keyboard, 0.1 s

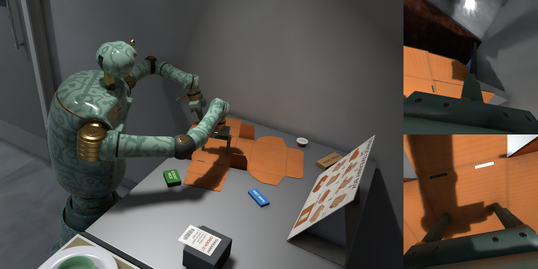R 117 965 1389, 0 100 0, -98 0 21, 99. L 57 968 1652, 30 95 -6, 22 -1 97, 0. Base. Camera 980, 3 54 84, 100 -6 0

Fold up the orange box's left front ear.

L> r5
